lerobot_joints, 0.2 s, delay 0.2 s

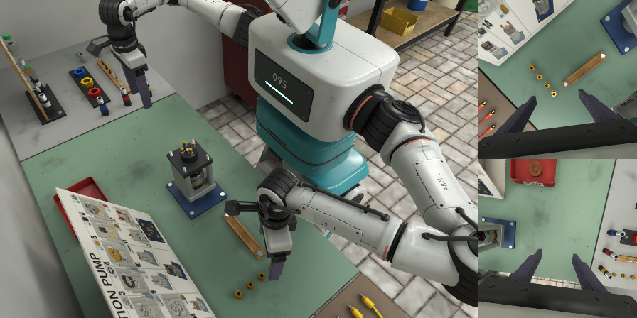R joints 118 75 -102 115 -77 100 -142, 377 -361 192, 0 0 -100, 4 -100 0, 77. L joints 108 58 -112 133 92 -79 44, 332 219 82, 0 -1 -100, -47 -88 1, 108. Torso joints 346. Base. Camera 574 458 815, -36 -54 -76, -82 57 -1
{"right_j1.pos": 118.1, "right_j2.pos": 75.1, "right_j3.pos": -102.5, "right_j4.pos": 114.8, "right_j5.pos": -77.3, "right_j6.pos": 100.2, "right_j7.pos": -142.3, "right_grip.pos": 60, "left_j1.pos": 107.5, "left_j2.pos": 58.4, "left_j3.pos": -111.6, "left_j4.pos": 132.5, "left_j5.pos": 92.4, "left_j6.pos": -78.6, "left_j7.pos": 44.3, "left_grip.pos": 84, "t1.pos": 345.7, "forward.pos": 0.0, "left.pos": 0.0, "turn_left.pos": 0.0}

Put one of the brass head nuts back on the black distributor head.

{"right_j1.pos": 118.1, "right_j2.pos": 75.1, "right_j3.pos": -102.5, "right_j4.pos": 114.9, "right_j5.pos": -77.3, "right_j6.pos": 100.3, "right_j7.pos": -142.2, "right_grip.pos": 60, "left_j1.pos": 102.8, "left_j2.pos": 60.6, "left_j3.pos": -114.8, "left_j4.pos": 132.6, "left_j5.pos": 85.1, "left_j6.pos": -75.7, "left_j7.pos": 48.4, "left_grip.pos": 84, "t1.pos": 345.7, "forward.pos": -0.1, "left.pos": 0.0, "turn_left.pos": 0.0}
